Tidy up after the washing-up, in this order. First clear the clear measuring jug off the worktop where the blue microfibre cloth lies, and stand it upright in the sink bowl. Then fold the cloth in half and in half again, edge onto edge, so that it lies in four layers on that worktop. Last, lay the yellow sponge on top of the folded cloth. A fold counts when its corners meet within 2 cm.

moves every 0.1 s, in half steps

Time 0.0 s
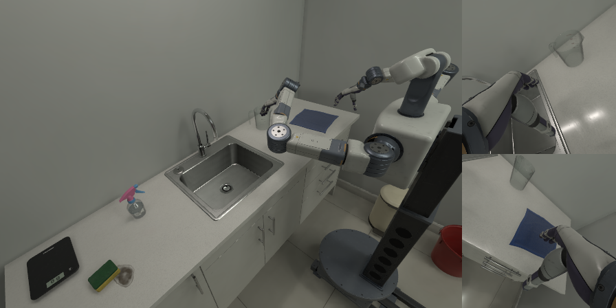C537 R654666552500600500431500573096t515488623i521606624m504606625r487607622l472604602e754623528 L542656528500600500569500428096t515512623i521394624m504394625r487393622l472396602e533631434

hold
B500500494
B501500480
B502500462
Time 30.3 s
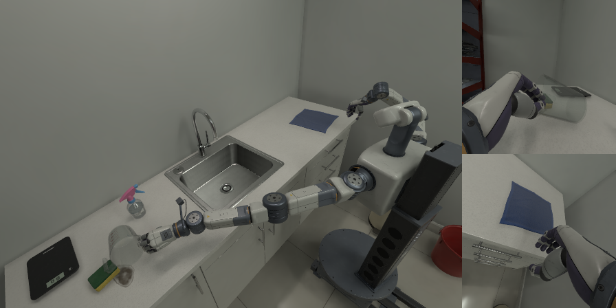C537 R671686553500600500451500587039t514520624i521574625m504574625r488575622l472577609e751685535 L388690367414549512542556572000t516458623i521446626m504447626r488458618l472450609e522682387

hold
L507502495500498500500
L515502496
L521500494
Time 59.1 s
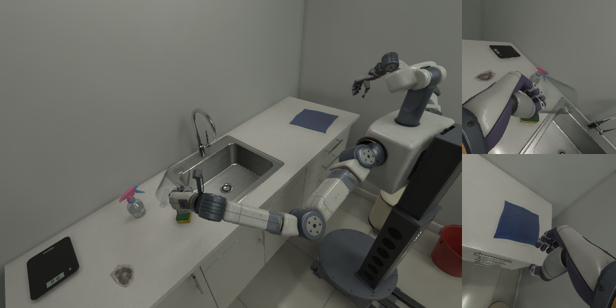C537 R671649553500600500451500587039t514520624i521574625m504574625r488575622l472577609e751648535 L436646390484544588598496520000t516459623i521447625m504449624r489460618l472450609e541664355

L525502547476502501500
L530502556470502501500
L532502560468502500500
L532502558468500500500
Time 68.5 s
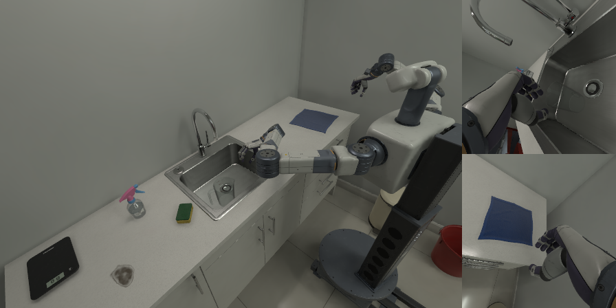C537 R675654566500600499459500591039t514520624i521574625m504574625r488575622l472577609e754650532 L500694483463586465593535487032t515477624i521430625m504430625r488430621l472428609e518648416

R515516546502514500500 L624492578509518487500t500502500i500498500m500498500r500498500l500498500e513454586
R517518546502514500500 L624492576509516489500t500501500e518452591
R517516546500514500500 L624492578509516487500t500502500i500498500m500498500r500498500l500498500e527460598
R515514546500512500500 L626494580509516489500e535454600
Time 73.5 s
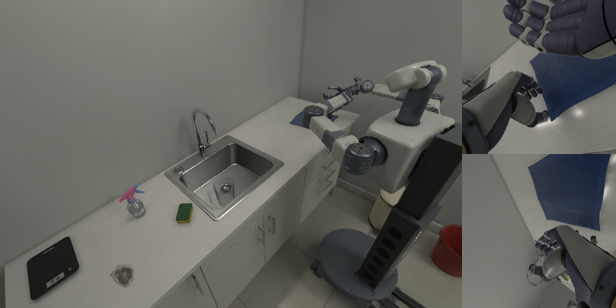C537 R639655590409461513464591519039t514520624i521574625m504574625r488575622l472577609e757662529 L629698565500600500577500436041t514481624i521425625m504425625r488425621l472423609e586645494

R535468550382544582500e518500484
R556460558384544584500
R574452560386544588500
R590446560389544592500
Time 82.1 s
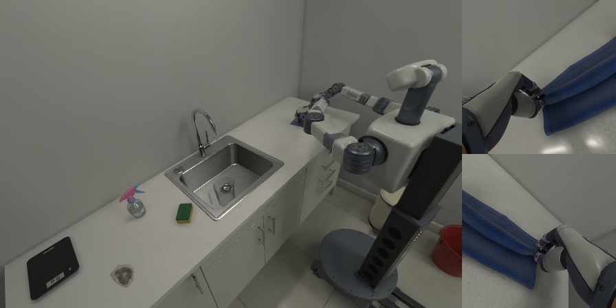C537 R637705632485598512424481563000t517549620i521563626m503558625r488552622l472554609e710671547 L599704591485598512575519436000t517456622i523441627m504445625r488453622l472451610e588655494

hold
hold
hold
hold
L509500493
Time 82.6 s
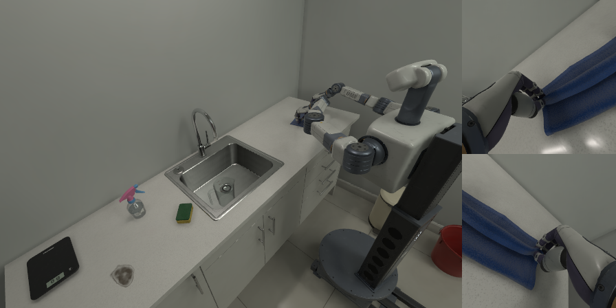C537 R637705632485598512424481563000t517549620i521563626m503558625r488552622l472554609e710671547 L600704591485598512575519436000t517456622i523441627m504445625r488453622l472451610e588655494

L515500488
L513500489
hold
R500500500
hold
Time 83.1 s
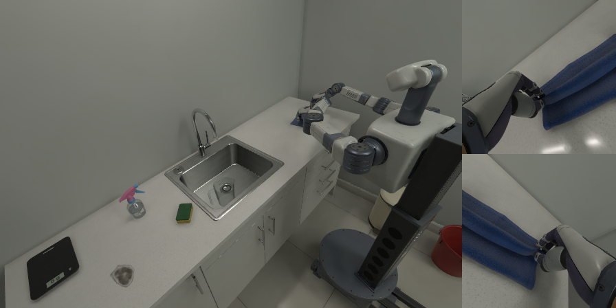C537 R637705632485598512424481563000t517549620i521563626m503558625r488552622l472554609e710671547 L602704589485598512575519436000t517456622i523441627m504445625r488453622l472451610e587655494

hold
hold
R507492495 L513486489
R513484487 L528472479
R520480484 L538464470
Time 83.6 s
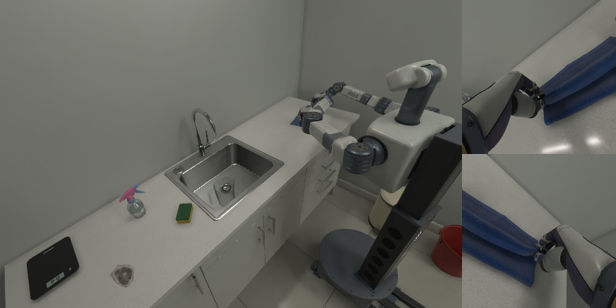C537 R638703631485598512424481563000t517549620i521563626m503558625r488552622l472554609e712671546 L605701587485598512575519436000t517456622i523441627m504445625r488453622l472451610e586654494

R522480482 L542466466
R520484482 L542472466
R518490484 L537482472e502482502
R507500493e514498500 L515502488e502494502
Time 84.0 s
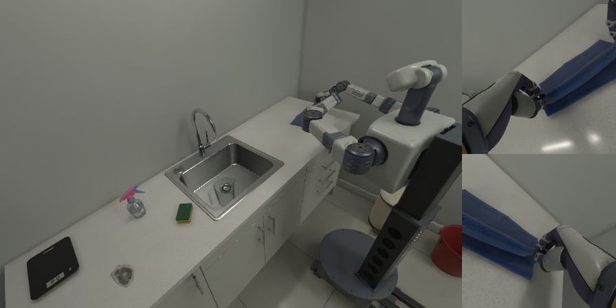C537 R642700628485598512425481563000t517549620i521563626m503558625r488552622l472554609e718672545 L613696581485598512575519436000t517456622i523441627m504445625r488453622l472451610e585651494

R498508504 L491518505
R489510511 L474528519
R483514512 L467528525
R482514514 L469522525
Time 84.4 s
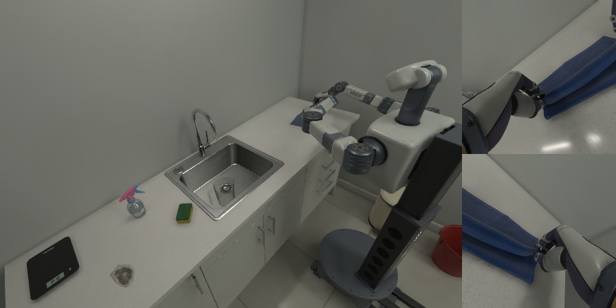C537 R640702630485598512424481563000t517549620i521563626m503558625r488552622l472554609e716671546 L608701584485598512575519436000t517456622i523441627m504445625r488453622l472451610e586653494

R484512514 L471518523
R485512512 L474516521
R485510512 L476516519
L485510512
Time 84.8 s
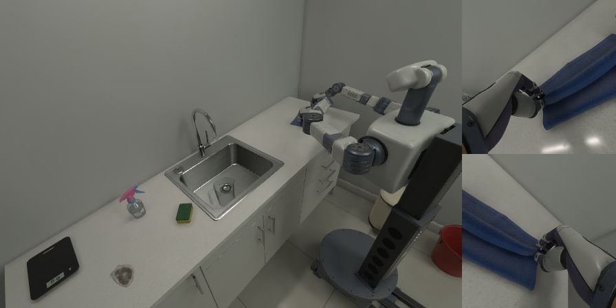C537 R637705632485598512424481563000t517549620i521563626m503558625r488552622l472554609e711671547 L603704588485598512575519436000t517456622i523441627m504445625r488453622l472451610e587655494

hold
hold
hold
R500500500
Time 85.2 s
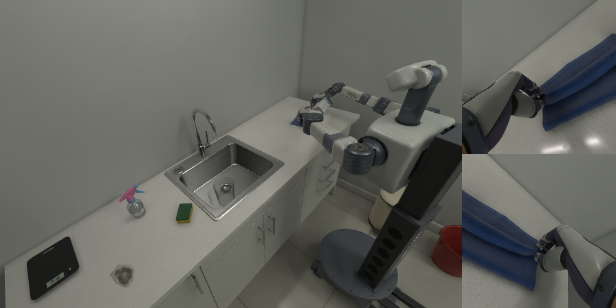C537 R637705632485598512424481563000t517549620i521563626m503558625r488552622l472554609e710671547 L603704589485598512575519436000t517456622i523441627m504445625r488453622l472451610e587655494

hold
Lt504464477i496531485m501513493
Rt502519489i499478491m502492496r500503500l500503500 Lt503474486i497523490m501508496r499496500l500496500
Rt499500500i499490497m502499499r500507500l500506500 Lt500495497i498508495m500499498r499489501l499490500
Rt498485504i500498499m501504500r500509500l499509500 Lt499511502i499498498m499493500r500484501l499486501
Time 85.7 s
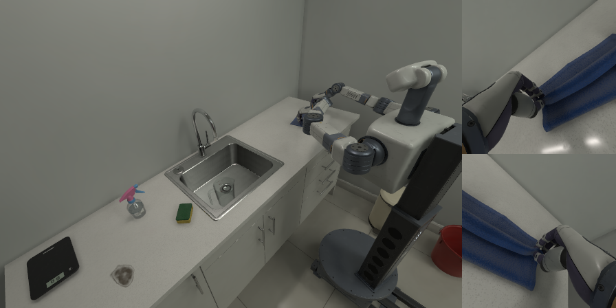C537 R637705632485598512424481563000t518548620i522563626m503559625r488555622l472557609e710671547 L602704589485598512575519436000t516456622i521440627m504444625r487448622l472447610e587655494

Rt497482504i499499499m501504500r500508500l500507500 Lt499514502i500497498m500493500r501489500l500491500
Rt497483504m500504500r500504500l500505500 Lt498514503m500494501l501494499
Rt499492501m500502500 Lt499507501m500498500l501497499
Rt500499500 Lt500501500
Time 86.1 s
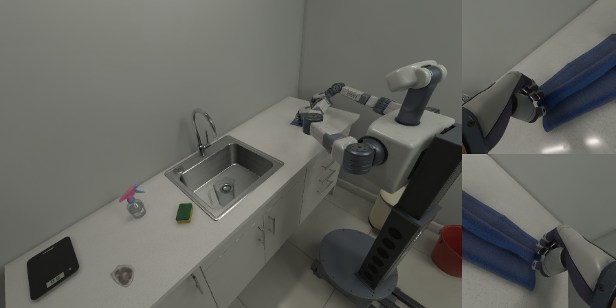C537 R637705632485598512424481563018t515529625i521562625m504563625r488563622l472565609e710671547 L602704589485598512575519436019t515470625i521438625m504437625r488437622l472436609e587655494

Rt500498500i500505500m500503500r500504500l500504500 Lt500502500i500496501m500497500r500496500l500495500
R498500502t500498500 L498500502i500496500
R498498504t500495500i500506500m500506500r500506500l500506500 L498498504t500505500i500494500m500495500r500494500l500494500
R495494506t500495500i500505500m500505500r500505500l500505500 L496496504t500505500i500495500m500495500r500495500l500495500
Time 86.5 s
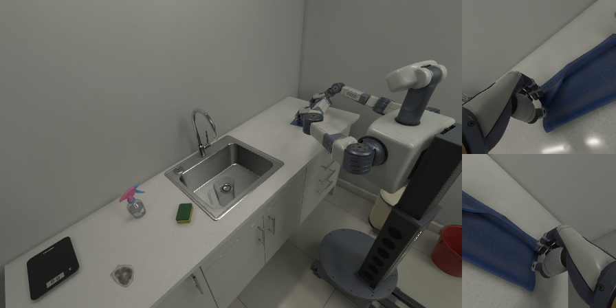C537 R636705633485598512424481563025t515527624i521567625m504567625r488567622l472569609e710671547 L602704589485598512575519436025t515473625i521433625m504433625r488433622l472431609e587655494

R495492506t500495500i500505500m500505500r500505500l500505500 L496492504t500505500i500496500m500496500r500496500l500496500
R496490504t500493500i500507500m500506500r500507500l500507500 L494490503t500507500i500494500m500493500r500493500l500493500
R496486504i500505500 L496486504
R498480502 L498480504
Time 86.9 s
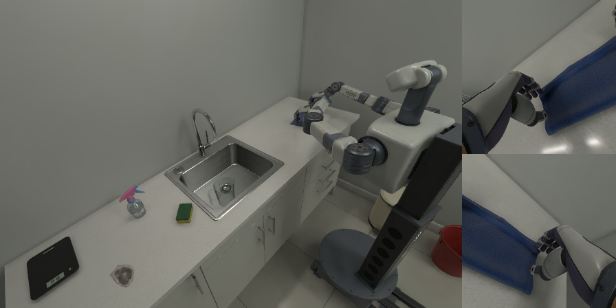C537 R636703633485598512424481563040t515520624i521574625m504574625r488575622l472577610e708670547 L601702590485598512575519436039t515480625i521426625m504426625r488425622l472423609e587654494

R498472502 L498470502
R498458502 L498458502
R500448500 L500448500
R500444500 L500444500
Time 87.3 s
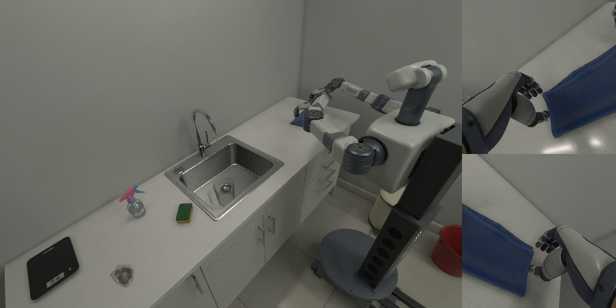C537 R635695634485598512424481563042t515518624i521575625m504575625r488576622l472578610e707667548 L601695590485598512575519436042t515481625i521425625m504425625r488424622l472422609e587651494

R500446500 L502444500
R500456500 L500458500e502470500
R500472500 L500472500
R500486500
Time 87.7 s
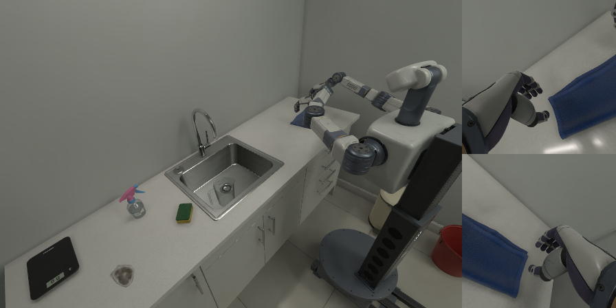C537 R635687634485598512424481563042t515518624i521575625m504575625r488576622l472578610e707663549 L601686590485598512575519436042t515481625i521425625m504425625r488424622l472422609e587645494

L500496500
hold
hold
hold
R493512509504506502500
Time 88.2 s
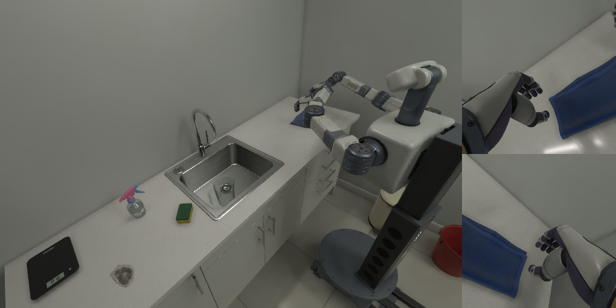C537 R635686634485598512425481563042t515518624i521575625m504575625r488576622l472578610e707662549 L601686590485598512575519436042t515481625i521425625m504425625r488424622l472422609e587645494

R486524519507512507500
R477540530513520511500
R472544537517524514500
R470548539516524516500
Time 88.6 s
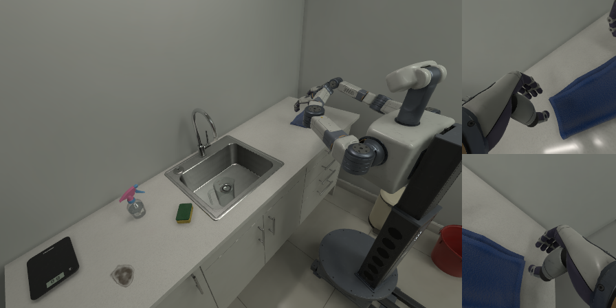C537 R630693640480595523436470570042t515518624i521575625m504575625r488576622l472578610e705667548 L601686590485598512575519436042t515481625i521425625m504425625r488424622l472422609e587645494

R472546537517524514500
R477540528513518511500
R484534516509514507500
R491530511
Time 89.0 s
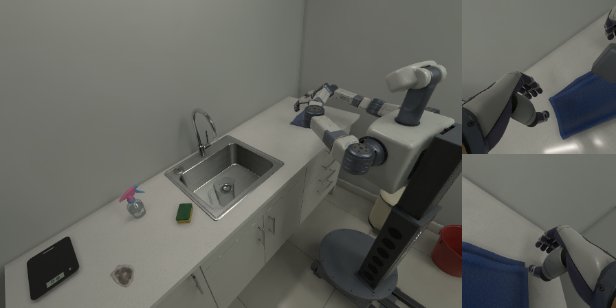C537 R626701646477592532447460574042t515518624i521575625m504575625r488576622l472578610e700672547 L601686590485598512575519436042t515481625i521425625m504425625r488424622l472422609e587645494

R495530508
R497530506
R498526502
R498516500
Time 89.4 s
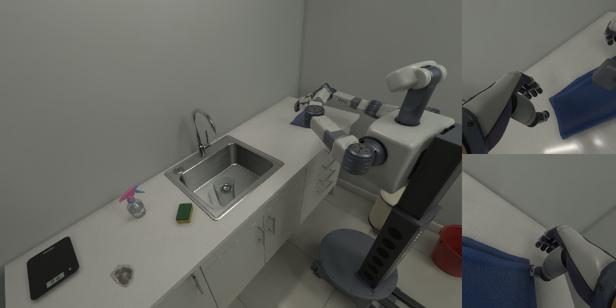C537 R625706646477592533447460575042t515518624i521575625m504575625r488576622l472578610e698674546 L601686590485598512575519436042t515481625i521425625m504425625r488424622l472422609e587645494

R500506500
hold
hold
R500502500
R500504500
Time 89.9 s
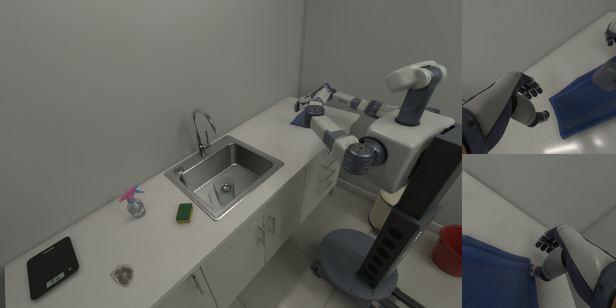C537 R625707646477592533447460575042t515518624i521575625m504575625r488576622l472578610e698674546 L601686590485598512575519436042t515481625i521425625m504425625r488424622l472422609e587645494

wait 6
Rt501500500
R500502500
hold
hold
R498502502
Rt500499500
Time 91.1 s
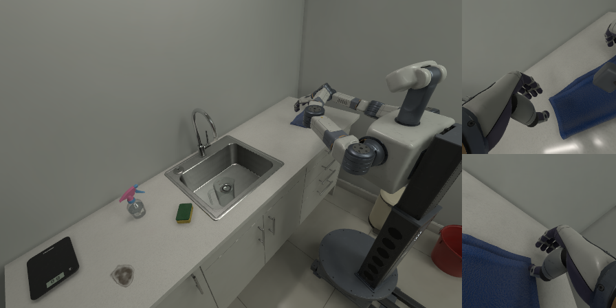C537 R625707646477592533447460575041t515519624i521575625m504575625r488576622l472578610e697675546 L601686590485598512575519436042t515481625i521425625m504425625r488424622l472422609e587645494

R500502500
R500500500
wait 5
R500502500
R500504500
R498504502
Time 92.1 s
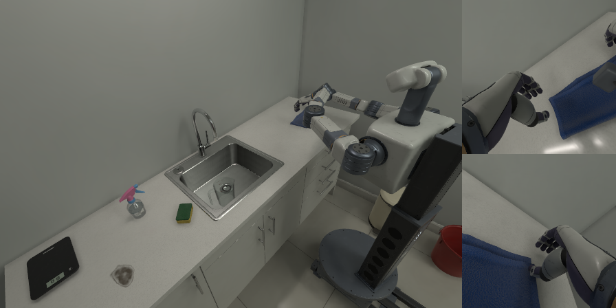C537 R625707647477592533447460575041t515519624i521575625m504575625r488576622l472578610e697675546 L601686590485598512575519436042t515481625i521425625m504425625r488424622l472422609e587645494

R496502504
R494500503
R494502503
R493502505
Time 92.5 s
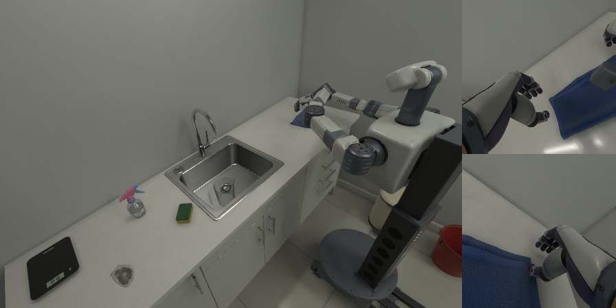C537 R624708647477592533447460575042t515518624i521575625m504575625r488576622l472578610e695674546 L601686590485598512575519436042t515481625i521425625m504425625r488424622l472422609e587645494

R494502503
hold
R498502502t500499501
hold
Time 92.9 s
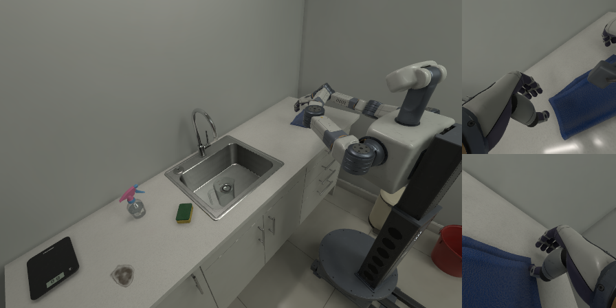C537 R624708647477592533447460575042t515518624i521575625m504575625r488576622l472578610e694673546 L601686590485598512575519436042t515481625i521425625m504425625r488424622l472422609e587645494

hold
hold
R498486498502500498500t500501499i500499500m500499500r500499500l501499500
R496472496503498494500t500502499i500501500m500501500r500496500l501496500
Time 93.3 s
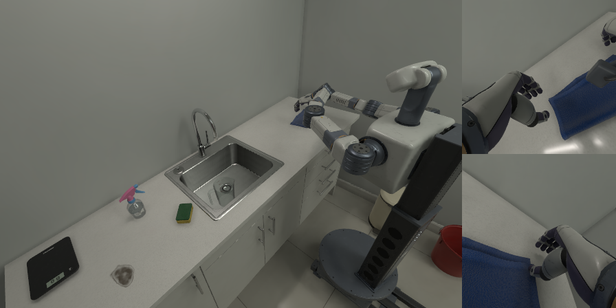C537 R623706647478592533446460574041t515519625i521575625m504575625r488575622l472577610e694673546 L601686590485598512575519436042t515481625i521425625m504425625r488424622l472422609e587645494

R494474495506496485500t501509499i500497500m500499500r500494500l500494500
R494486495509494475500t500503500i500496500m500496500r500497500l500497500
R493496493512492467500t501512498i500493499m500496499r500497500l500497500
R491500493512490463500t499500500i500497500m500496500r500499500l500499500
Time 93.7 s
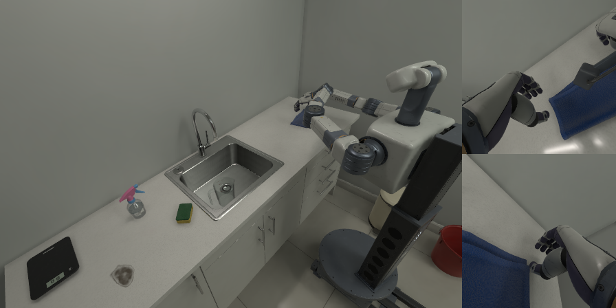C537 R623704646492592538436466569028t516528623i521570625m504571625r488570622l473572610e693671547 L601686590485598512575519436042t515481625i521425625m504425625r488424622l472422609e587645494

R491502493512490463500t500506499i500497500m500499500
R491502493514490463500t501514496i500492498m500496499r500498500l500498500
R491504491514490463500t500502500i500499500m500499500
R489504489512490463500t501509498i500494499m500496500r500497500l500497500
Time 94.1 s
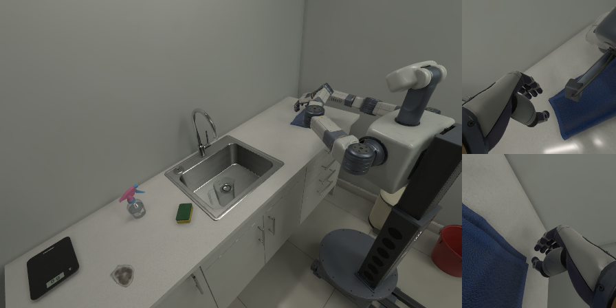C537 R622704645512588547425478562018t516534622i521565624m504569624r488568622l472570610e690668547 L601686590485598512575519436042t515481625i521425625m504425625r488424622l472422609e587645494

R491504491512490463500t499495502i500502501m500501501
R493506491512490463500t501508498i500495499m500497499r500497500l500497500
R493506491512490463500t499496501i500501500m500499500
R493506493512492465500t501507498i500495499m500496499l500498500
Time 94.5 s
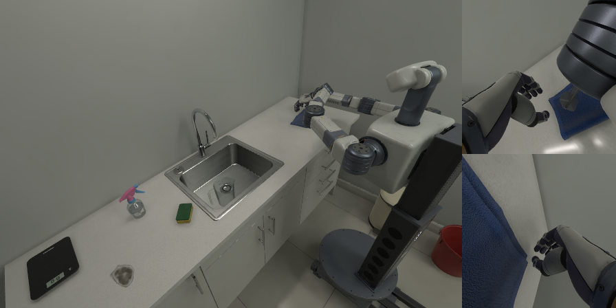C537 R621705644530578555417493555013t516536622i521563624m504566624r488565622l472567610e686667547 L601686590485598512575519436042t515481625i521425625m504425625r488424622l472422609e587645494

R493508493509494471500t499496502i500502501m500501501
R493514493507494477500t501508498i500496500m500498500
R496524496t499497501i500502501m500500501
R500530498t499492502i500502501m500498501
